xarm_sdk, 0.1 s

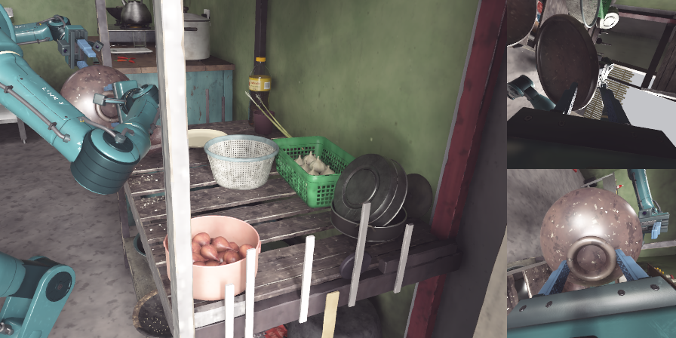R 423 -197 199, 43 87 -25, 12 22 97, 84. L 474 -91 295, -41 -83 -37, -16 -33 93, 50. Camera -415 -915 462, 86 33 -38, 36 -93 3
right.set_servo_cartesian([423.2, -196.6, 198.9, 104.4, -0.5, 153.6])
right.set_gripper_position(648)
left.set_servo_cartesian([473.9, -91.5, 295.3, 111.9, 0.1, -26.1])
left.set_gripper_position(385)

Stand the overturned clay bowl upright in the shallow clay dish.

right.set_servo_cartesian([423.4, -195.8, 201.6, 103.3, -0.2, 153.6])
right.set_gripper_position(570)
left.set_servo_cartesian([459.0, -121.5, 282.9, 111.9, 0.0, -26.0])
